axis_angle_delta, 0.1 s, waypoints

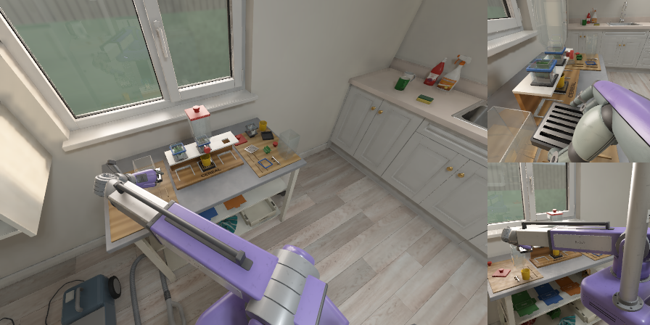R 757 129 186, 61 -15 -78, -24 -97 0, 44, tips 15 5 122, 15 95 121, 7 33 70, -8 29 64, -17 31 56. Base. Camera 23 125 874, 58 -41 -71, -58 -82 0

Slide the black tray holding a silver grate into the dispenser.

position: -2.0 -8.4 -6.5; rotation: -0.65 0.15 0.75 0.4; gripper: 2.9; thumb: 0.1 2.3 -0.2; index: 0.2 -2.1 0.2; middle: 0.0 -0.1 0.1; ring: 0.0 0.0 -0.1; little: 0.1 0.0 0.1
base: 0.0 0.0 0.0
